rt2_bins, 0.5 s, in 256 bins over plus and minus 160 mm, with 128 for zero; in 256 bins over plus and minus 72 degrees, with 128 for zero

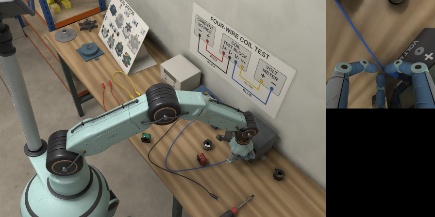R 567 -288 41, 9 0 -100, 99 5 9, 15, tips 0 -15 133, 14 9 132, -13 7 133. Base. Camera -86 -629 1173, 38 51 -77, 80 -60 0

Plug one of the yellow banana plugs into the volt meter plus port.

0 106 171 162 128 129 119 210 128 123 128 131 129 128 124 131 128 128 128 128
